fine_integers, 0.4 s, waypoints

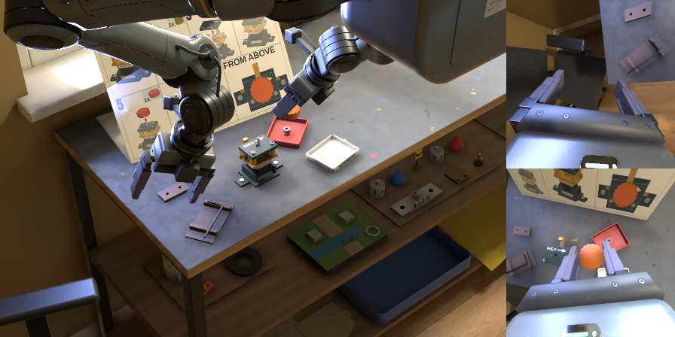R 437 -64 127, 53 17 -83, 30 -95 0, 43. L 336 289 164, 31 27 -91, -32 -87 -37, 94. Base. Camera -629 799 1148, 61 -44 -66, -60 -80 -2
43741,-6423,12728,-28898,-4494,-8802,4347,33571,28904,16375,-27311,5349,-3599,9400,0,0,0

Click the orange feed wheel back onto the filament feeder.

42572,1575,12416,-28214,-6157,-8672,1880,33535,28904,16357,-27318,5350,-3593,9400,-9,13,0
